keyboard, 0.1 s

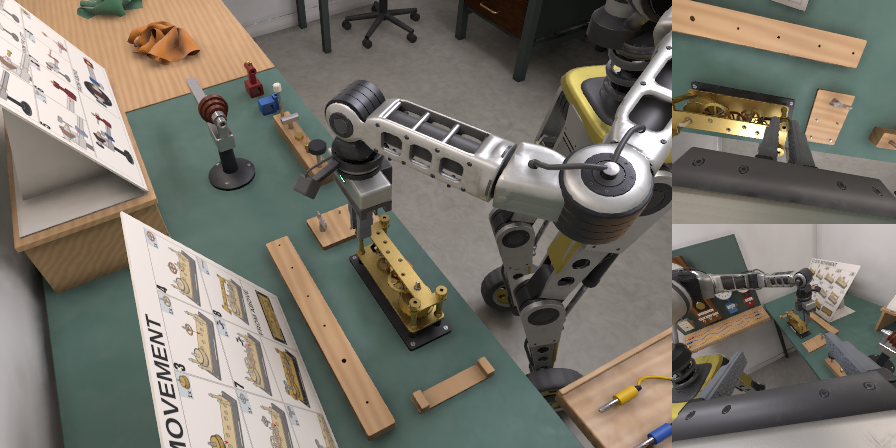R 61 341 943, 9 35 -93, -99 -1 -10, 110. L 2 593 545, 0 100 0, -40 0 92, 14. Base. Camera 1536, -4 73 68, 100 6 0

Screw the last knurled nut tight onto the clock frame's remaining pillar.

L> e11 x14
